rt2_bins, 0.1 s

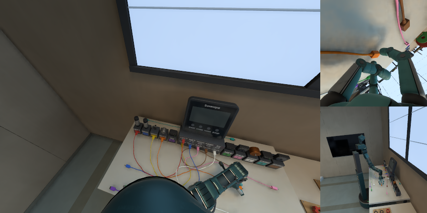R 156 -508 19, -30 -58 -76, -34 -67 66, 37, tips 0 30 106, 22 13 153, -22 13 153. Base. Head -8 45. Camera 110 -12 848, 70 -10 -71, -14 -99 0

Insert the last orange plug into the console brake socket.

0 128 128 126 127 127 128 190 128 128 128 128 128 128 128 128 128 128 128 128 128 128
